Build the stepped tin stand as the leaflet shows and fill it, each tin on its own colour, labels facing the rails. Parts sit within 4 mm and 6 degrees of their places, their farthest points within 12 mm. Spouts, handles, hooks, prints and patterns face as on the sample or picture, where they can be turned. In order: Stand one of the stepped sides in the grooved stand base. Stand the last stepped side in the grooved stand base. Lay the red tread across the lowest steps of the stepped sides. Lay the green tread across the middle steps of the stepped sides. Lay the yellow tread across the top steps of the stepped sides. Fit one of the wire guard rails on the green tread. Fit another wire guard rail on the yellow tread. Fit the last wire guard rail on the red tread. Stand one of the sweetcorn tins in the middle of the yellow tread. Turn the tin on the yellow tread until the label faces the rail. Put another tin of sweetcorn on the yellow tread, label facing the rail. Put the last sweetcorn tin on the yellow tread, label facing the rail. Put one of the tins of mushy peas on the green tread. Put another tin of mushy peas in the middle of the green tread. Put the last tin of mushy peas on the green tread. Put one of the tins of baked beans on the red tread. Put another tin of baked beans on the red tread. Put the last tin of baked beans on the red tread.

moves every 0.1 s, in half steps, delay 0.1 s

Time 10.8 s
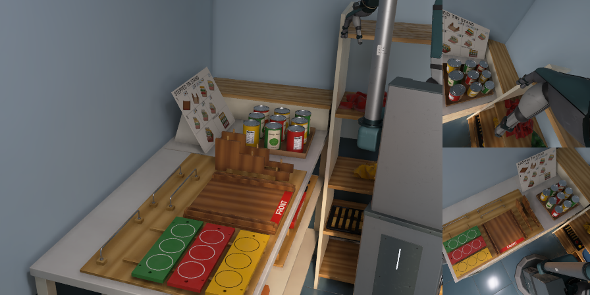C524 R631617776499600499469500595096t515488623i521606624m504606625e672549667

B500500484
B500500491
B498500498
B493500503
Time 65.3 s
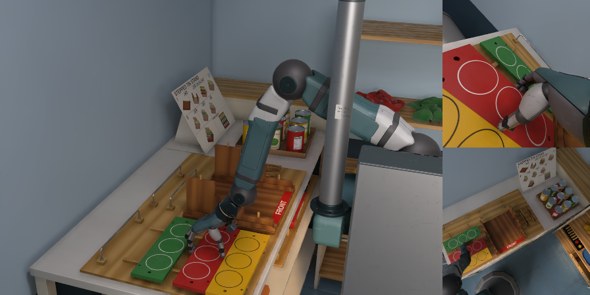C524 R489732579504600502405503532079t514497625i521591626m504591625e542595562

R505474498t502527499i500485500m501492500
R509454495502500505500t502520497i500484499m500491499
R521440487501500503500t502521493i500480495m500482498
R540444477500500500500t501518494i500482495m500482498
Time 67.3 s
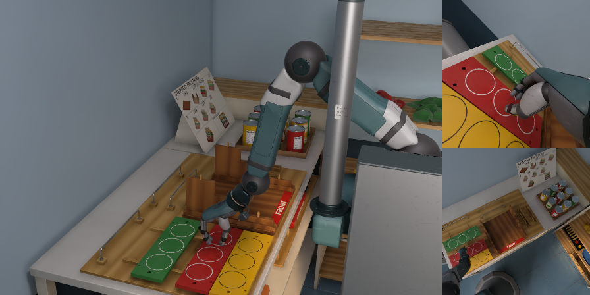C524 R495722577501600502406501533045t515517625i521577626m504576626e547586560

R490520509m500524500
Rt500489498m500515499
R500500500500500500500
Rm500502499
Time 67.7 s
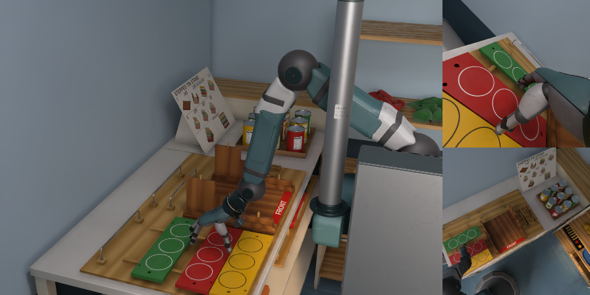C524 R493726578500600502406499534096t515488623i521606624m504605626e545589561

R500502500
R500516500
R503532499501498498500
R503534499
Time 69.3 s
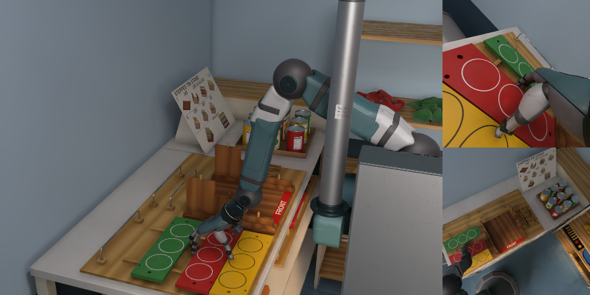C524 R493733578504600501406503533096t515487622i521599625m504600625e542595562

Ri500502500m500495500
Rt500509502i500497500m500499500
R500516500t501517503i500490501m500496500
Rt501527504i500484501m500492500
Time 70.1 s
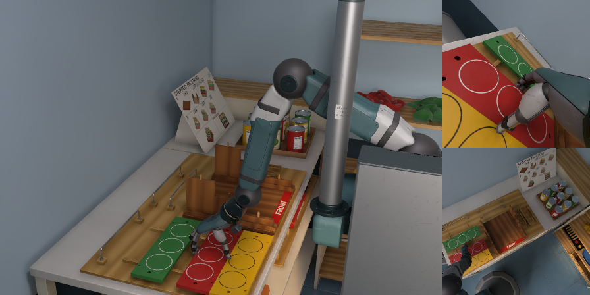C524 R492732578504600501406504533085t514494625i521594626m504595626e543594562

Rt502530501
Rt502530501
hold
hold
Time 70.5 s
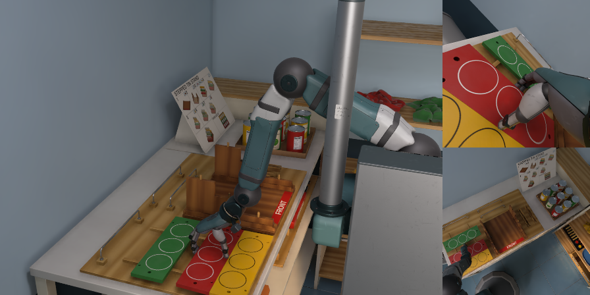C524 R492732578504600501406503533080t513498625i521593626m504593626e543594562

hold
R508506497
R510488498
R510464496t502524499i500484500m500493499
R514442493t502516497i500485499m500494499
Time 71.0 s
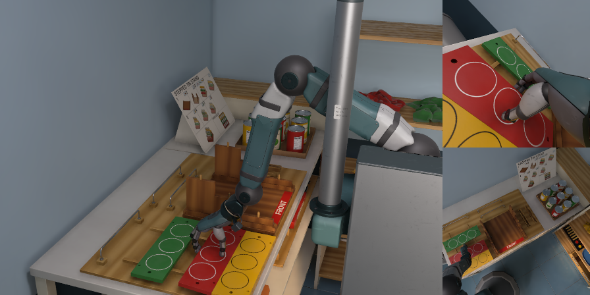C524 R493729578503600502406502533046t515522626i521580626m504588625e544591562

R532434481499500502500t502523492i500477495m500478498
R552444468497500497500t499503499i500494499m500496500
R541468474i500497500m500496500
R517490490t499493503i500500502m500497501
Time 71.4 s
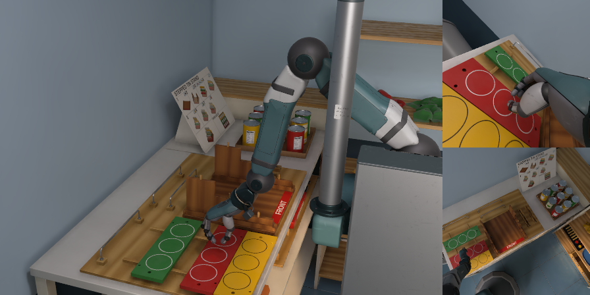C524 R501717573503600501406502533025t515533623i521567625m504578625e551579558

R503502499t500498502i500498501m500496501
Rt500502500i500496500m500496500
Rt500504500i500494500m500495500
Rt500505500m500495500
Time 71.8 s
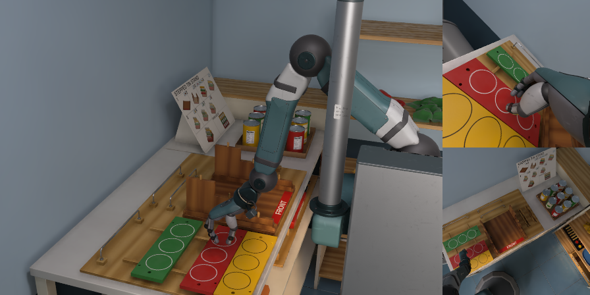C524 R502717573503600500406503533020t515532624i521563625m504572625e551579558

Ri500495500m500495500
Rt500504500i500494500m500495500
Rt500504500i500494500m500495500
Rt500504500i500494500m500495500
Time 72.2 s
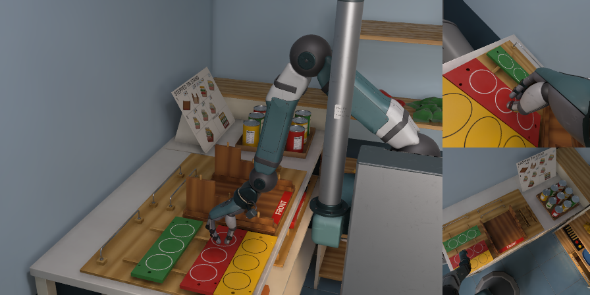C524 R501717573503600500406503533008t515537625i521556626m504565625e551579558

Rt500504500i500495500m500495500
R499502502t500494500i500504500m500499500
R490516509501500503500t500479500i500522499m500513500
R480532516502502505500t500471500i500534500m500521500
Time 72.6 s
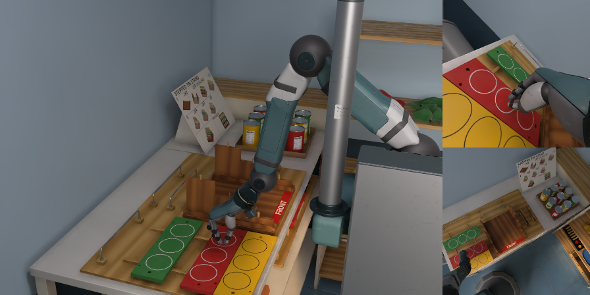C524 R501719574503600501406502533015t515532625i521559626m504565625e551581559

R477540519502502505500t500463500i500534501m500534500
R478536517502502505500t500469499i500531499m500529501
R487522510m500523499
R497508503501500503500t500489498i500512497
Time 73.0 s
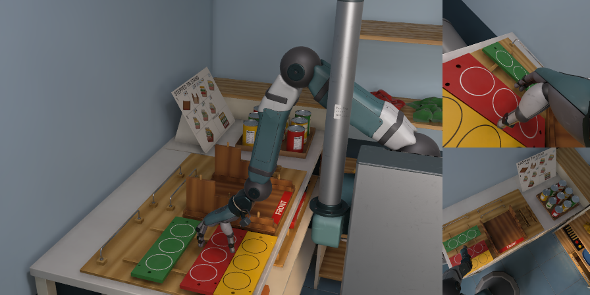C524 R496726577500600502406499535094t515493624i521601626m504602626e546588561

hold
hold
R498516499501498498500
R498532499500498496500
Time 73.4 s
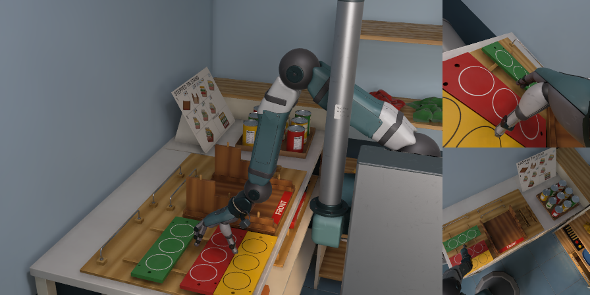C524 R496727577499600503406499534096t515488623i521604625m504606625e545589561

R498534499
R500528500
R503522499
R502518501
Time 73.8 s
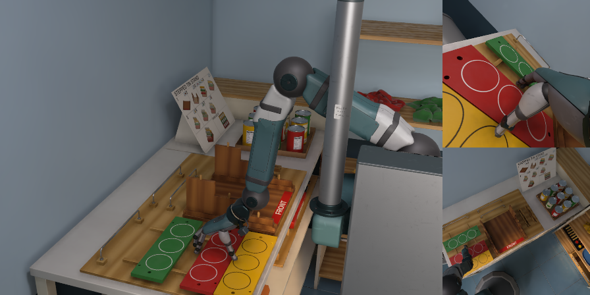C524 R496733577501600502406500534096t515487622i521604625m504606625e543594562

R503518499
hold
Rt500504501
R505514498
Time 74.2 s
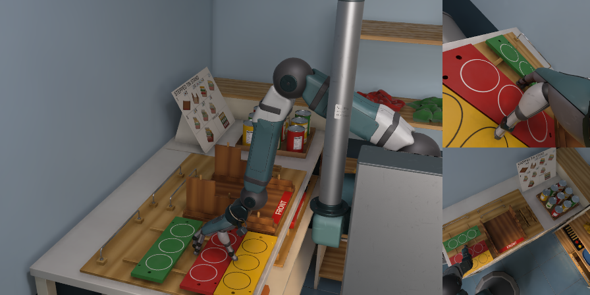C524 R496733577503600501406502534096t515485622i521604625m504606625e543594562

Rt500510503i500495501m500495500
Ri500495501
Ri500497500m500494500
Rt500510502i500505498m500494500
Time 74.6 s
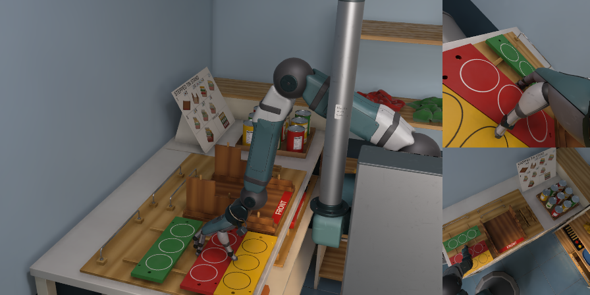C524 R496733577503600501406502534096t515487622i521598627m504601625e543594562

Rm500494500
Rt500508503m500494500
Rm500499500
hold
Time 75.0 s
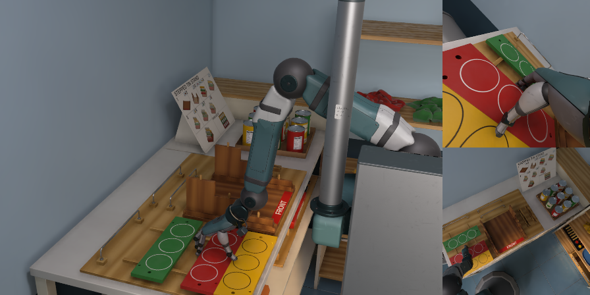C524 R496733577503600501406502534096t515487622i521599626m504597625e543594562

Rt500505502
Rt500514504i500498501m500495501
Rt500524505i500491502m500492500
Rt500533506i500486503m500489500
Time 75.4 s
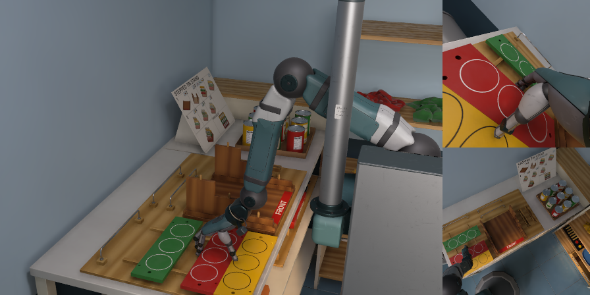C524 R496733577504600501406503534095t515487623i520597627m504597625e543594562

hold
hold
Rt501529504i500488502m500489500
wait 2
R503506497m500490499
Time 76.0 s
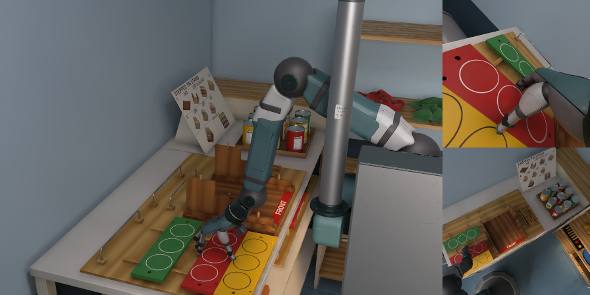C524 R496733577504600501406503534088t514492624i521595627m504595626e543594562

R509492495
R526478485
R541464474500500504500t502518501i500491501m500493500
R553452466499500502500t501508499i500495499m500496500
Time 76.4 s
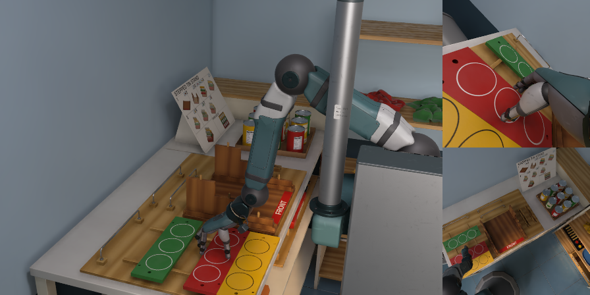C524 R499729575502600501406502534053t515517628i521585629m504586625e545589561

R559448462498500499500t501505498i500496499m500497500
R550458469498500499500t499476496i501515496m500495500
R526480485t499480497i501513497m500495500
Rt499492498i500508498m500495500
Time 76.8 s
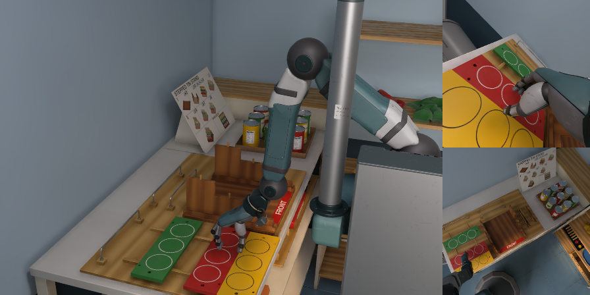C524 R509720569502600500406502533059t515511626i521589627m504581625e551580557

Rt500500499i500498499m500495500
R500500500t500505500i500496500m500496500
Rt500505500i500495500m500496500
Rt500505500i500495500m500496500
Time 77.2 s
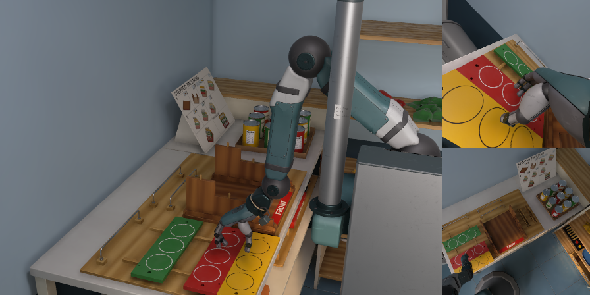C524 R509720569502600500406502533058t515509624i521590625m504575625e551580557

Rt500504500i500495500m500496500
Rt500504500i500495500m500496500
Rt500504500i500495500m500496500
Rt500504500i500495500m500496500
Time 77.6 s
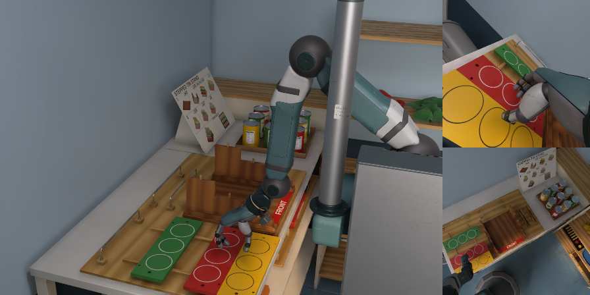C524 R509720569502600500406502533047t515514625i521583625m504570625e551580557

Rt500504500i500495500m500496500
Rt500504500i500495500m500496500
Rt500504500i500495500m500496500
Rt500505500i500495500m500496500
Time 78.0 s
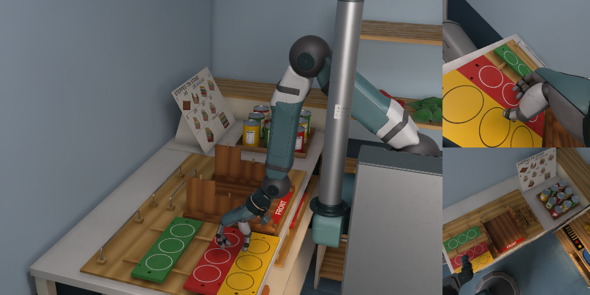C524 R509720569502600500406502533037t515519625i521577625m504565625e551580557

Rt500505500i500495500m500496500
Rt500505500i500495500m500496500
Rt500505500i500495500m500496500
Rt500505500i500495500m500496500
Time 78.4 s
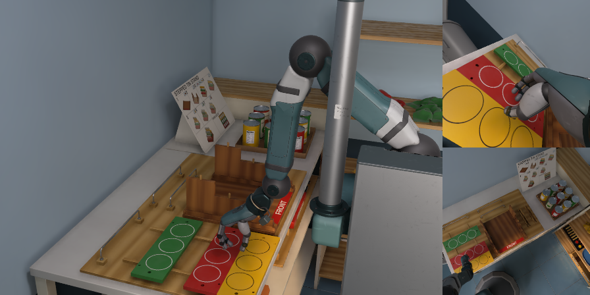C524 R509720569502600500406502533026t515525625i521571625m504560625e551580557

Rt500505500i500495500m500496500
Rt500505500i500495500m500496500
Rt500505500i500495500m500495500
Rt499505500i500495500m500495500
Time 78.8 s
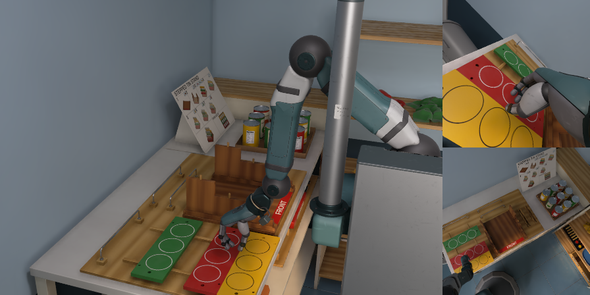C524 R509720569502600500406502533014t516531625i521564625m504555625e551580557

Rt499505500i500495500m500496500
Rt500506500i500494500
Rt500506500i500494500
R497502501t500494500i500505500m500512500
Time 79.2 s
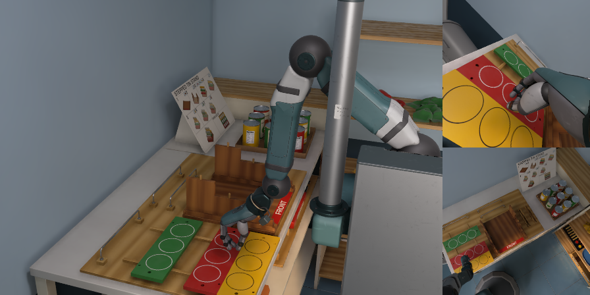C524 R509720569502600500406502533002t515537625i521558626m504551625e551580557

R487516510500500496500t500480499i500516499m500521500
R478528517499500491500t500471500i500524500m500532500
R474536520498500490500t500464500i500536500m500533501
R477534519498500490500t500469499i500533499m500534500
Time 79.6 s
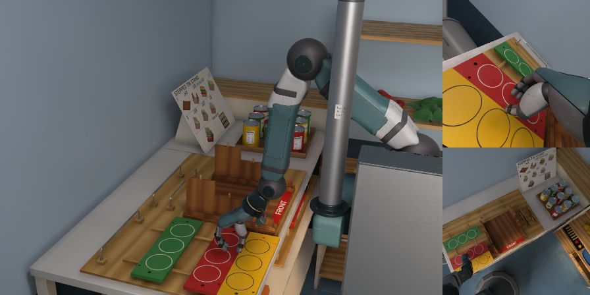C524 R506724571506600499406506533047t515516625i521577626m504578626e548584559

R486530512m500523499
R493524506t500490498i500509498
R494518504500500500500
R492512503
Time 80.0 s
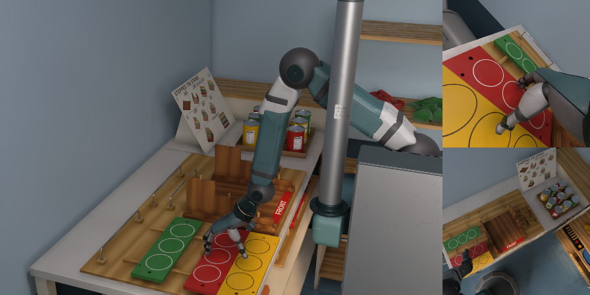C524 R504730573510600498406510533096t515489623i521605624m504605625e545589561

R487508505
R480508507m500504501
R477508508m500506501
R478506506m499508500
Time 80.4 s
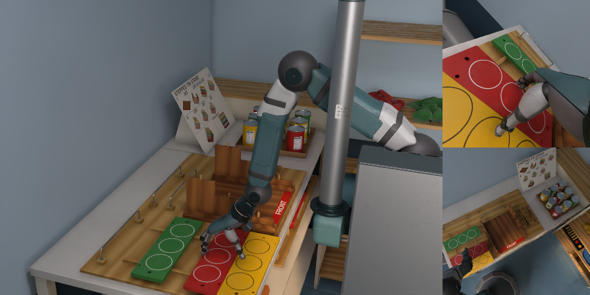C524 R500730574509600499406509533096t515488623i521605624m504600625e545590561

R478504506m499510500
R478494506m500501500
R484480506500500504500m500498500
R486476507503500508500
